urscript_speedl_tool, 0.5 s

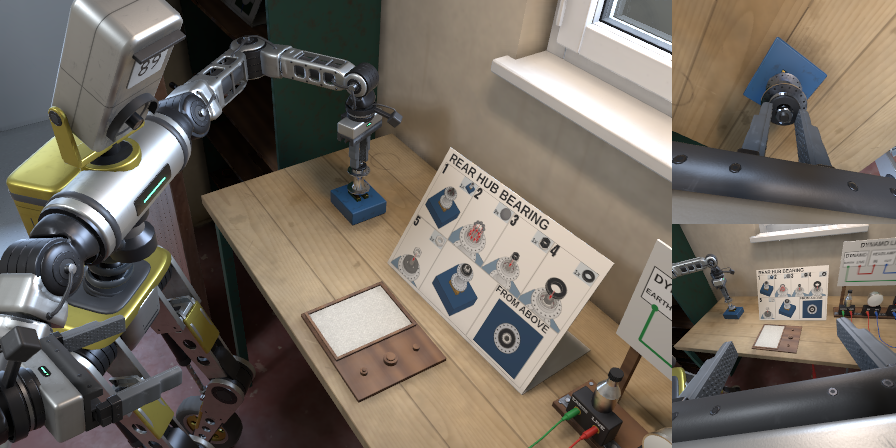R -222 578 452, 69 26 67, 71 -10 -70, 110. L 53 870 1248, 0 100 0, -62 0 -78, 27. Base. Camera 1019, 0 65 76, 100 0 0

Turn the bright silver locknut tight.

speedl(in_tool([0.000, 0.000, 0.000, 0.00, 0.00, 0.00]), a=5) # right
rq_move(0) # right
speedl(in_tool([0.000, 0.000, 0.000, 0.00, 0.01, -2.02]), a=5) # left
rq_move(193) # left
set_base([0.000, 0.000, 0.000])
